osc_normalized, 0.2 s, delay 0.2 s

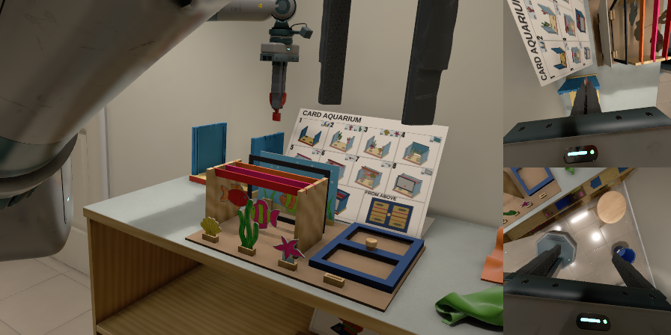R 419 -385 384, 0 -1 -100, 0 -100 1, 128. L 662 379 283, 0 -1 -100, -83 -56 0, 2. Base. Camera 174 -728 423, 34 90 -26, 94 -34 5

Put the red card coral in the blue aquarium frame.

[0.000, 0.002, 0.001, 0.000, 0.000, 0.000, -1.00, 0.027, 0.197, -0.207, 0.000, 0.000, 0.000, 0.99, 0.000, 0.000, 0.000]
